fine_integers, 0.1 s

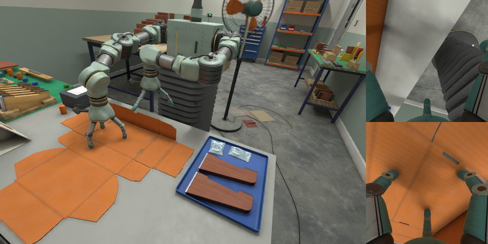R 654 -81 16, 1 0 -100, -100 1 -1, 129, tips 0 -71 147, 63 39 145, -62 37 146. L 390 -45 58, 1 0 -100, -52 -85 0, 142, tips 0 104 131, 107 -58 117, -91 -52 132. Base. Camera 1033 426 476, -77 -34 -55, -45 89 8
65378,-8124,1557,-22096,22232,-26,12901,0,-7120,14668,6334,3887,14541,-6182,3689,14575,39019,-4511,5844,30219,-8520,102,14210,0,10446,13127,10689,-5765,11702,-9101,-5200,13222,0,0,0

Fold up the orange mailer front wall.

65185,-8214,-913,-22188,22211,-40,12530,0,-7136,14702,6140,3482,14704,-6085,3490,14724,41726,-1357,6058,29749,-8102,-2532,14210,0,10360,13112,9955,-5787,11646,-9100,-5190,13230,-26,-6,3
